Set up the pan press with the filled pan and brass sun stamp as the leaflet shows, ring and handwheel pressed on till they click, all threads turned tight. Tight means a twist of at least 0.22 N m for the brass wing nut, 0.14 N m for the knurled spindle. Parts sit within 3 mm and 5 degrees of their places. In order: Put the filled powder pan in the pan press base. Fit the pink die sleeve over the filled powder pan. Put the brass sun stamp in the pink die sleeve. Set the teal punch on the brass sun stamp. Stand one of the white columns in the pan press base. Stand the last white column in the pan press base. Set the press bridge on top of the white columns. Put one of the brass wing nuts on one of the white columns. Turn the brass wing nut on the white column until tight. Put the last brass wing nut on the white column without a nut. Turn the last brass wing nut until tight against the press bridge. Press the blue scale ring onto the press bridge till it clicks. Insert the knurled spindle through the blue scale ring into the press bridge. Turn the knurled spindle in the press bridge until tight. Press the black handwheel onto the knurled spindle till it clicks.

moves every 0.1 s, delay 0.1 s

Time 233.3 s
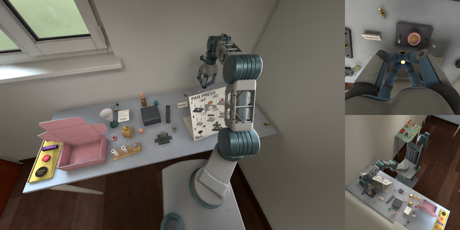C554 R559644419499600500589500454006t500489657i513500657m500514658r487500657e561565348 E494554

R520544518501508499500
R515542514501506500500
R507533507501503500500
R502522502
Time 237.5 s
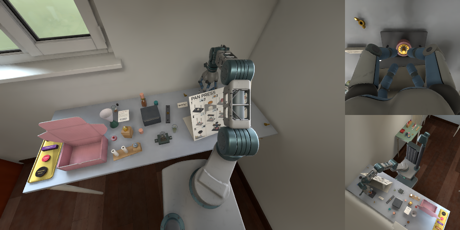C554 R563653424500600500585500447040t500470657i529500657m500529657r470500657e561569353 E494554

R457483482499498500500
R451496479499498500500
R449503479500498500500
R450507479500498500500
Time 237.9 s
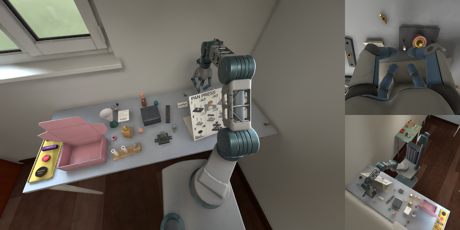C554 R542647415501600500586499449042t500470657i530500657m500530658r470500657e553563346 E494554

R451508479
R450509479499498501500
R450509479
R450509479500498500500e479500494
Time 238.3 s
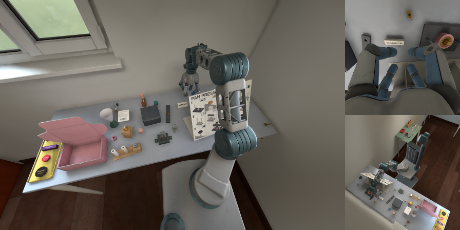C554 R521651407500600499588499452042t500470657i530500657m500530658r470500657e544561343 E494554

R449509481500498500500
R448509485
R447509491500498501500
R447509500500498500500
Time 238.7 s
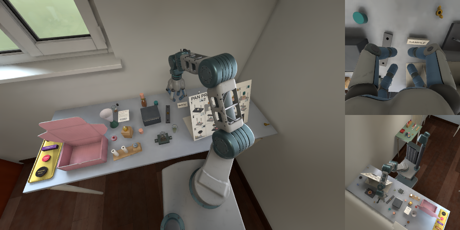C554 R499655401500600500589499454042t500470657i530500657m500530658r469500657e533563343 E494554

R448508509500498500500
R450509518
R453510524500498501500
R459514524
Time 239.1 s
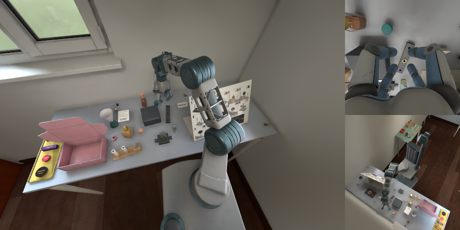C554 R481658406501600499590499456042t500470657i530500657m500530658r469500657e517571351 E494554

R467519521501499500500
R481520513501499500500e483525511
R493518505
R501511501
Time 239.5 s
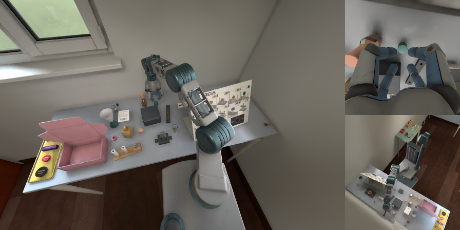C554 R469666414501600499590499457042t500470657i530500657m500530658r469500657e508581357 E494554

hold
hold
hold
R501500500
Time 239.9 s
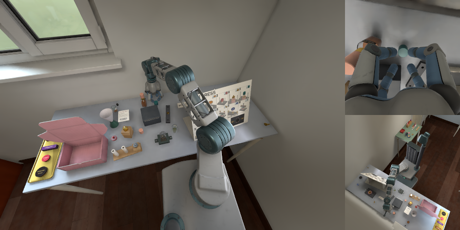C554 R469667414500600500590500457042t500470657i530500657m500530658r469500657e508582357 E494554

hold
R500501500
R501508500
R501516500
R501523499
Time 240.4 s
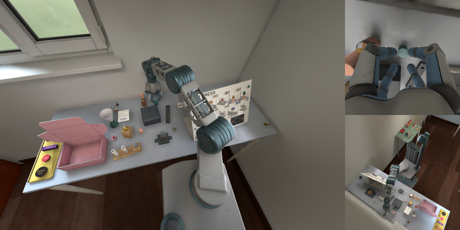C554 R469670414500600500590499457042t500470657i530500657m500530658r469500657e508583358 E494554

R500524500
R500521500
R500514500
R500507500
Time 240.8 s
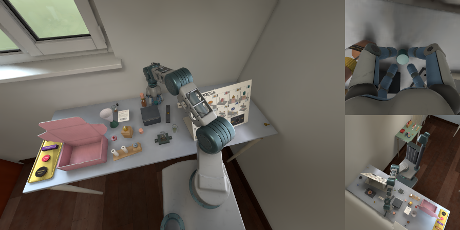C554 R469679414500600499590499457042t500470657i530500657m500530658r469500657e507587359 E494554

hold
R500500500
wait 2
Rt500505500i496500500m500495500r504500500
hold
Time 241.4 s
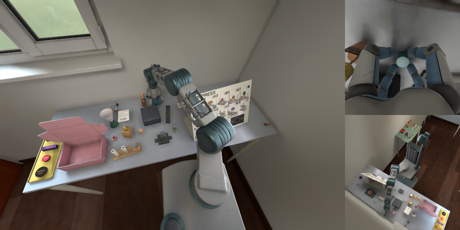C554 R469680413500600500590500457041t500470657i530500657m500530658r470500657e507587359 E494554

Rt500505500i496500500m500495500
Rt500505500i496500500m500495500r504500500
Rt500505500i496500500m500495500r504500500
Rt500499500i496500500m500497500r504500500
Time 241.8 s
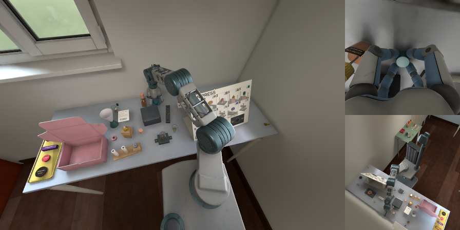C554 R469680414500600500590500457029t500476658i525500657m500525658r474500657e507587359 E494554

Rt500499499i501500500m500500499r504500500
Rt500504499i497500499m500495498r502500499
Rt500508497i491500496m500489495r507500496
Rt500511496i486500494m500484493r512500494
Rt500508497i489500496m500487495r510500496
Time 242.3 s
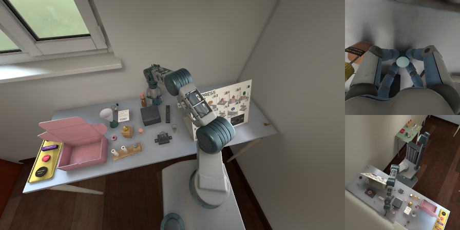C554 R469680413500600500590500457027t500477657i524500657m500523658r477500656e507587359 E494554

Ri490500496r509500497
hold
hold
R501491500
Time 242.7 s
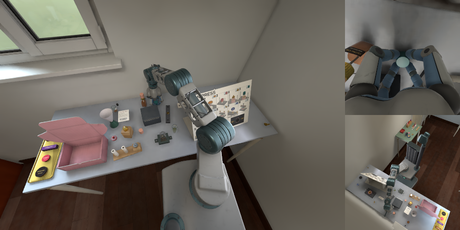C554 R469680413500600500590500457026t500478657i523500657m500523658r478500657e507587359 E494554

R504481499
R515472498
R528469496500501500500
R539469495
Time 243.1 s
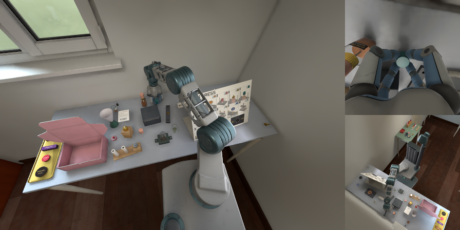C554 R474672413500600500590500457026t500478657i523500657m500523658r478500657e513579356 E494554

R544471493500502500500t500509496i487500494m500485493r511500495
R546473493499502500500t500510495i486500493m500484492r512500494e537478487
R547473493499502500500t500511495i485501493m500483492r513501494
R548473494
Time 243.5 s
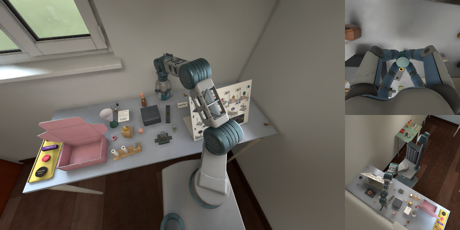C554 R494658410500600500589500455026t500478657i523500657m500523658r478500657e528569350 E494554

R547473494499502500500i486501494r513501494
R546473493i486501494r513501494
R547473494500502499500
R547473493500502499500
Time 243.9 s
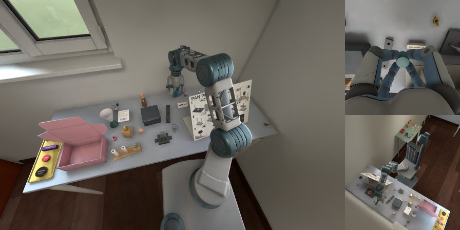C554 R514647406500600500588500452026t500478657i523500657m500523658r478500657e541560343 E494554

R547474494
R549476496499502500500
R550480499499502500500
R550489506500502500500e524501497
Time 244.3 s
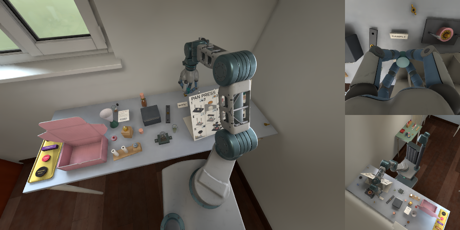C554 R532638404500600500587500450026t500478657i523500657m500523658r478500657e552555336 E494554

R549499514500502500500e522508507
R545512522499502499500
R539522527500502499500
R533528530500502500500i486501493m499483492r512501494
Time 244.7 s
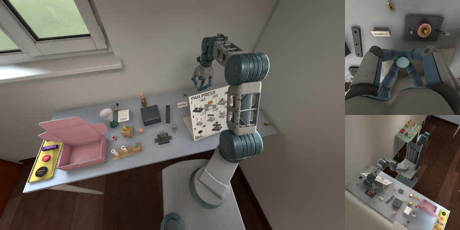C554 R552639411500600499585500448026t500478657i523500657m500523658r478500657e559560342 E494554

R531531531500502500500i486501493m499483492r512501494
R526534528501502500500i486501493m499483492r512501494
R518535522i486501494m499483492r512501494
R510529512i486501494m499483492r512501494
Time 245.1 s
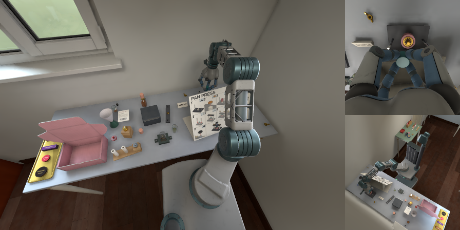C554 R565654423499600499584500446026t500478657i523500657m500523658r478500656e563571353 E494554

R503522505i486501494m499483492r512501494
R499511501i486502494m499483492r512502495
R499503500i486502494m499483492r512502495
Ri486502494m499483492r512502495
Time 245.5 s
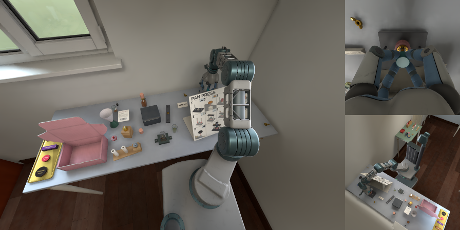C554 R566660424500600500584500446026t500478657i523500657m500523658r478500656e564574355 E494554

Ri486502494m499483492r512502495
Ri486502494m499483492r512502495
R499502500i486502494m499483492r512502495
R499507500500500499500i486502494m499483492r512502495
R499509500i486502494m499483492r512502495
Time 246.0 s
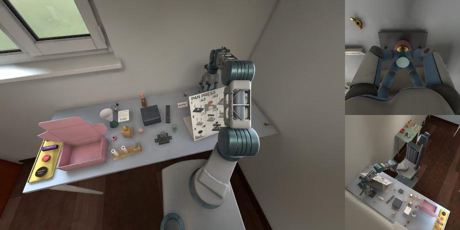C554 R566661424500600500584500446026t500478657i523500657m500523658r478500657e563574356 E494554

R500509501i486502494m499483492r512502495
R500509500i486502494m499483492r512502495
R500510500i486502494m499483492r512502495
R500510500i486502494m499483492r512502495
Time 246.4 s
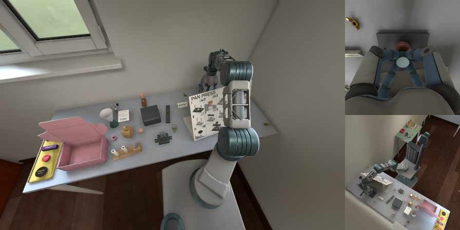C554 R566665424501600500584499446026t500478657i523500657m500523658r478500657e563576357 E494554

R500511500i486502494m499483492r512502494
R500509499i486502494m499483492r512502494e503507501
R500505500i486502494m499483492r512502495e502505501
Ri486502494m499483492r512502495
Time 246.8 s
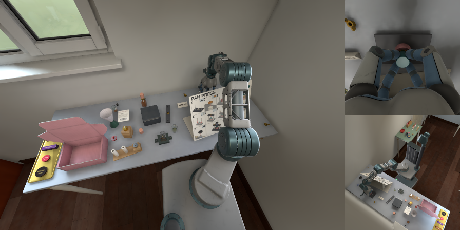C554 R566669424501600500584499446026t500478657i523500657m500523658r478500657e564578357 E494554

Ri486502494m499483492r512502495
Ri486502494m499483492r512502495
Rt500508497i490502496m499487494r509502496
Rt500503499i496501499m500496498r503501499
Rt500499500i501500500m500501500r499500500
Rt500497500i503500500m500503500r497500500
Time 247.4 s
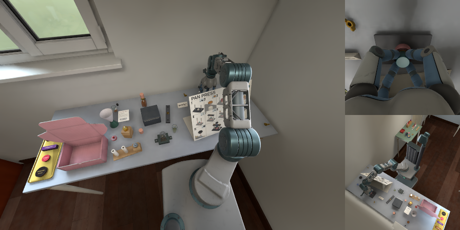C554 R566669425501600500584499446027t500478657i524500657m500524658r477500657e564578357 E494554

Rt500496500i504500500m500504500r496500500
hold
Rt500498500m500503500
Rt500498500r498500500
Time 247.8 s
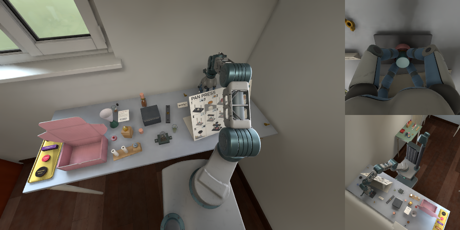C554 R566669424501600500584499446036t500473657i528500658m500528658r473500657e564578357 E494554

R500498500
R500491500
R500483500
R500479500
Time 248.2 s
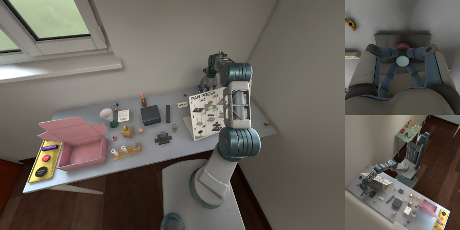C554 R566664424501600500584500446038t500472657i528500658m500529658r472500657e563576356 E494554

R500481500
R500488500
hold
hold
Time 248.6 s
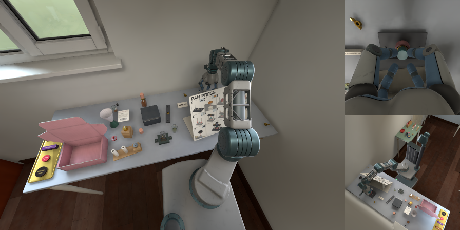C554 R566660424501600500584500446038t500472657i528500658m500529658r472500657e563574355 E494554

hold
Rt500502500i511500500m500497500r511500501
Rr523500489
Rm500498500r523500489
Rr522500487
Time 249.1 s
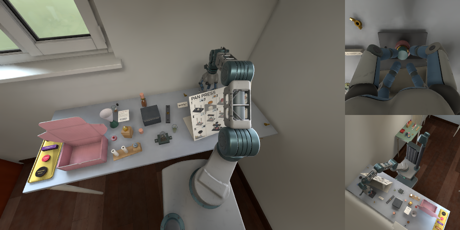C554 R566660424501600500584499446034t500474657i538500658m500526658r491500650e563574355 E494554

Rr520500485
Rr519500483
Rr517500482
Rr515500481
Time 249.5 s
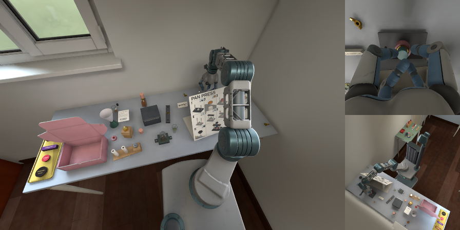C554 R566660424501600500584499446034t500474657i539500658m500526658r514500632e563574355 E494554

Rr511500483
Rr506500486
Rr503500489
Rr501500490
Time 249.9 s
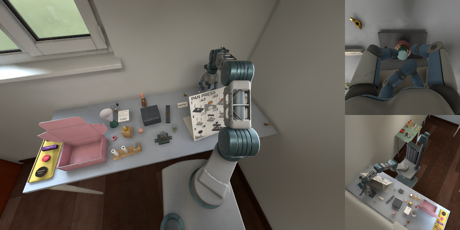C554 R566660424501600500584499446034t500474657i539500658m500526658r524500612e563574355 E494554

Rr500500491
R499495499500499501500r500500491
R498487499500496502500r499500491
R493479496500492502500
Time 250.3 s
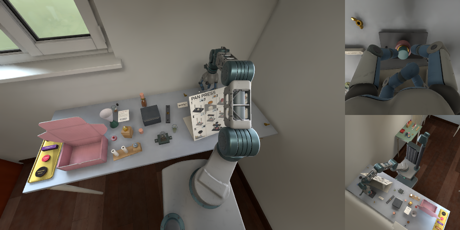C554 R566658424499600500585500448034t500474657i539500658m500526658r524500602e564573355 E494554

R483474491501488504500
R471478483501485505500r500500498
R462485477502484505500
R455493474502484505500e494484478
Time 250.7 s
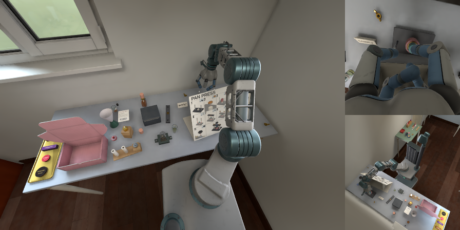C554 R554649418494600502594506466034t500474657i539500658m500526658r524500599e562565348 E494554

R452497473502484505500
R453499472502484505500
R452500472502484505500
R452500473502485505500
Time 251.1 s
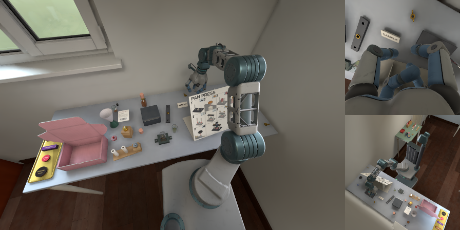C554 R534648407487599503598513489034t500474657i539500658m500526658r524500598e558560339 E494554

R453499473503485505500
R453499473503485505500
R453499472503485505500
R452500473504485505500e490497487
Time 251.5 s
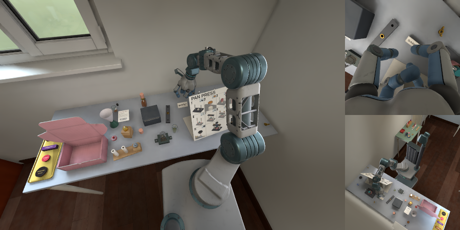C554 R514648396480598504597520511034t500474657i539500658m500526658r524500598e553556333 E494554

R452500473504485505500
R453499472504485505500
R452499473505485505500
R453499473505485505500
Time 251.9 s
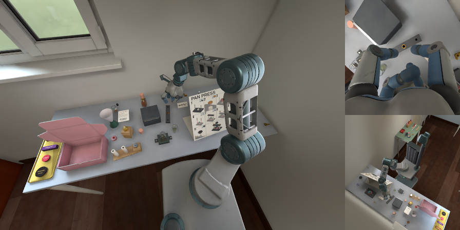C554 R490648383471596505590525537034t500474657i539500658m500526658r524500598e548554328 E494554

R453499473505485504500
R453500473505486504500
R452500473506486505500
R453499473506486505500
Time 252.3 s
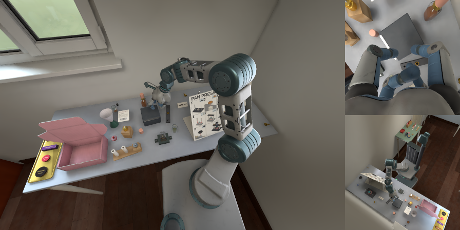C554 R472648374466594506580526554034t500474657i539500658m500526658r524500598e540553325 E494554

R453499473507486504500
R453500472507486504500
R454500470507485504500e481504493
R457500467507485504500e483504491
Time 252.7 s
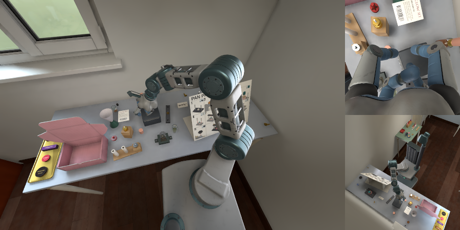C554 R452648362459591507565523572034t500474657i539500658m500526658r524500598e532554323 E494554

R460500464508486504500
R464501459508486505500
R469502456508486505500
R473502454508487504500
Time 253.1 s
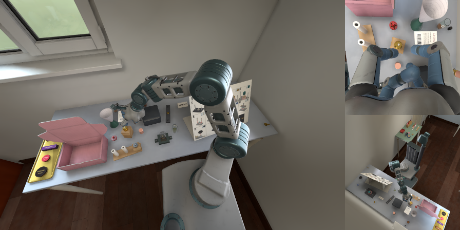C554 R436648346452587509547517586034t500474657i539500658m500526658r524500598e525554317 E494554

R473502452509487504500
R473503451509487504500
R474503452509487503500
R477506455508488503500
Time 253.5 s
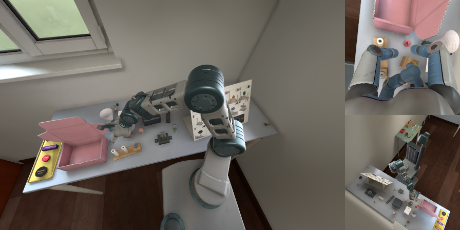C554 R424649326446584510529507595034t500474657i539500658m500526658r524500598e519554310 E494554

R479512460508489503500
R485516471506493502500
R493518486503497501500
R498515497500499501500
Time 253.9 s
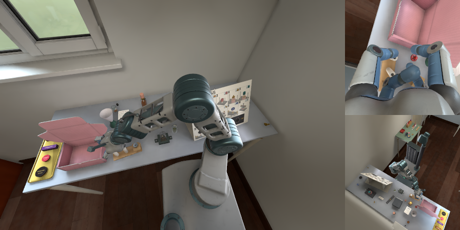C554 R418655314443582511519500598034t500474657i539500658m500526658r524500598e511557305 E494554

hold
hold
hold
R502508499e500506498
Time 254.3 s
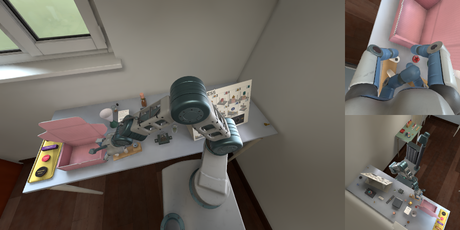C554 R418657314443581510518500598034t500474657i539500658m500526658r524500598e510558306 E494554

R502516499
R502522499
R501524499
R501521500
